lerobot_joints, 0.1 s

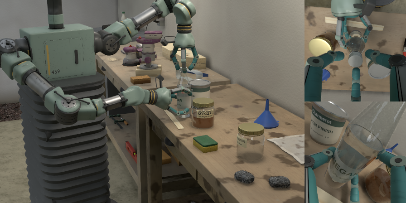R joints 57 -18 -86 78 -149 23 -76, 357 435 77, 7 97 -23, 100 -7 0, 68, tips 0 -48 147, 32 18 145, -36 19 146. L joints -4 117 11 116 -95 101 -162, 343 437 215, 0 0 -100, -93 -37 0, 44, tips 0 31 146, 24 -20 146, -25 -12 145. Torso joints 284. Camera 1903 -570 664, -84 46 -30, 48 87 -2
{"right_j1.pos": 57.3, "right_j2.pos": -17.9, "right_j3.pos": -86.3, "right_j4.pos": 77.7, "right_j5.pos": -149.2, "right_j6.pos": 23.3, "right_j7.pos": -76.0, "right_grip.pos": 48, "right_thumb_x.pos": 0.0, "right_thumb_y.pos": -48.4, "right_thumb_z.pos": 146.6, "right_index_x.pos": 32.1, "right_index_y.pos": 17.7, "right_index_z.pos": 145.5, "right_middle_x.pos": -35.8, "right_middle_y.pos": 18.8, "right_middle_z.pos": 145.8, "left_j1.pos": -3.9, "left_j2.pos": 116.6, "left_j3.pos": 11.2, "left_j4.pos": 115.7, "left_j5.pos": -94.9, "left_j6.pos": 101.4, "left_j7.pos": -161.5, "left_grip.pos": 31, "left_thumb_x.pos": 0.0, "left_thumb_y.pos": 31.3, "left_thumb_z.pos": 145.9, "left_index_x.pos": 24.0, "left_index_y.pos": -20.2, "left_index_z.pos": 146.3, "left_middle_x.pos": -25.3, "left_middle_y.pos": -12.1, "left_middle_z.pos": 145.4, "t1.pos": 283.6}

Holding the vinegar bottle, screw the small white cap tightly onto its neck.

{"right_j1.pos": 57.3, "right_j2.pos": -17.9, "right_j3.pos": -86.4, "right_j4.pos": 77.6, "right_j5.pos": -149.0, "right_j6.pos": 23.0, "right_j7.pos": -76.0, "right_grip.pos": 37, "right_thumb_x.pos": 0.0, "right_thumb_y.pos": -25.4, "right_thumb_z.pos": 141.8, "right_index_x.pos": 24.2, "right_index_y.pos": 3.7, "right_index_z.pos": 141.5, "right_middle_x.pos": -28.7, "right_middle_y.pos": 4.8, "right_middle_z.pos": 142.7, "left_j1.pos": -3.7, "left_j2.pos": 116.6, "left_j3.pos": 11.1, "left_j4.pos": 115.8, "left_j5.pos": -94.9, "left_j6.pos": 101.5, "left_j7.pos": -161.5, "left_grip.pos": 38, "left_thumb_x.pos": 0.0, "left_thumb_y.pos": 34.6, "left_thumb_z.pos": 146.9, "left_index_x.pos": 30.0, "left_index_y.pos": -18.2, "left_index_z.pos": 146.3, "left_middle_x.pos": -30.9, "left_middle_y.pos": -17.7, "left_middle_z.pos": 146.3, "t1.pos": 283.6}
